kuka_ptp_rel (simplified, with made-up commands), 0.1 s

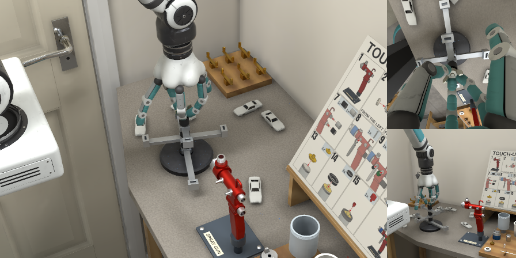R joints -2 14 130 -1 36 82, 452 13 144, 0 -2 -100, 20 -98 2, 13, tips 0 -14 146, 89 -29 145, 10 13 146, -7 12 146, -90 -29 145. Torso joints 759. Base. Camera 68 -989 1030, 28 70 -66, 91 -41 -4

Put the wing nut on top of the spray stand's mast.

GRIP(0.3)
